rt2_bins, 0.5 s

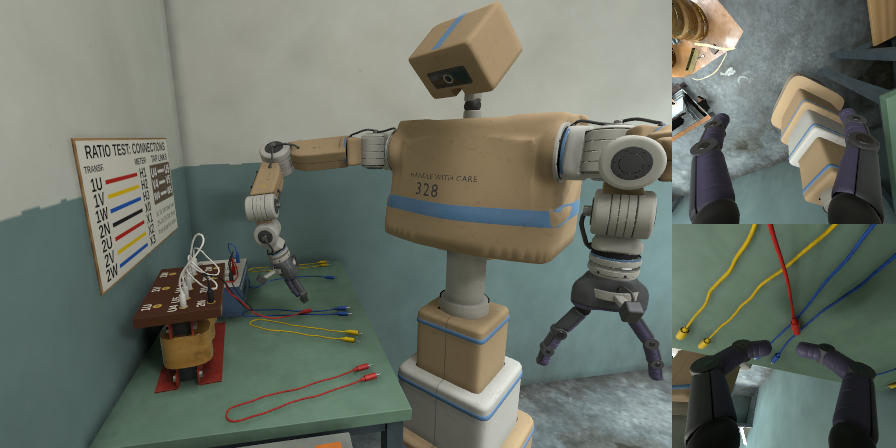R 242 -390 63, -35 12 -93, -29 -96 -1, 25, tips 0 -21 130, 0 21 130. L 251 331 182, 0 0 -100, 47 -88 0, 126, tips 0 75 146, 0 -74 147. Base. Camera 880 400 531, -69 -69 -23, -70 71 -3

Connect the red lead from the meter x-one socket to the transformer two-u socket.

0 120 117 122 126 130 164 204 128 128 128 128 128 128 128 128 128 128 128 128 0 128 128 128 128 128 128 128 128 128
